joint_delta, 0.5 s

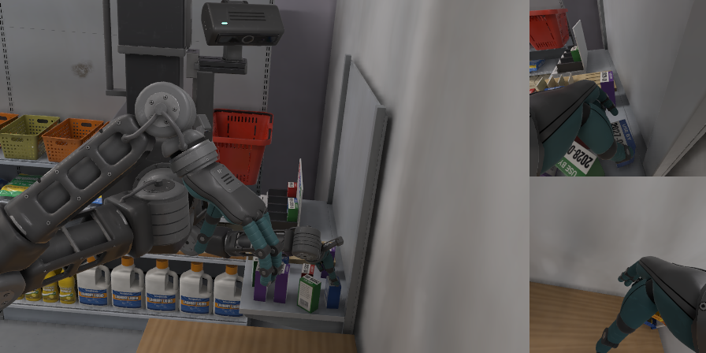R joints 94 136 -36 134 110 -99 32, 174 -491 564, 1 0 -100, 87 -49 1, 96, tips 15 -12 123, 21 106 124, 4 106 125, -13 107 122. L joints 2 4 -28 108 -42 -99 117, 489 190 102, 50 -1 -87, -2 -100 0, 39, tips 15 -9 124, 15 -83 125, 6 -44 74, -10 -40 66. Torso joints 475. Base. Camera 152 -1132 953, 8 92 -38, 100 -6 7

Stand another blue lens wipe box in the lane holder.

L487500501463498537531500t500500500i500500500m500500500r500500500 B500500500
